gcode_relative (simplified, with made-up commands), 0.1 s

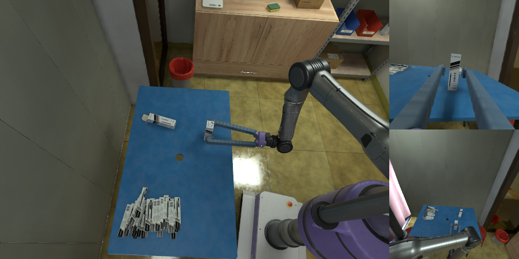R 378 626 86, -5 100 -1, 100 5 -1, 82. Camera -198 653 1167, 46 5 -88, 21 -98 5

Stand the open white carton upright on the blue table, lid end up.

G91 G1 X-0.3 Y-13.7 Z-0.1 A-0.9 B1.7 C-0.8 S81.6
